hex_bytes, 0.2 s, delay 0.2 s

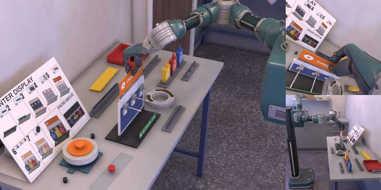R -43 849 1453, -10 99 9, -85 -13 52, 0, tips 15 39 124, 24 51 125, 6 53 125, -10 43 56, -22 41 51. Base. Camera 1893, 0 55 84, 100 0 0

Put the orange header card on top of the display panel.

8057EF84C800800800FFF800800800800800800800800800800800800800800800800800800
